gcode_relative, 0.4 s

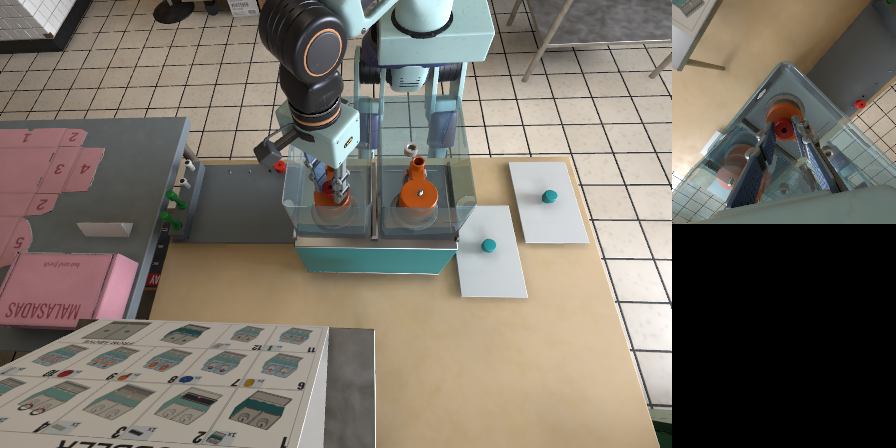R 533 -202 292, 1 0 -100, -55 -83 -1, 29. Base. Camera 827 -144 780, -41 -8 -91, -4 100 -7

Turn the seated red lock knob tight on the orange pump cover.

G91 G1 X0.6 Y0.0 Z0.0 A0.2 B0.2 C-0.3 S43.3
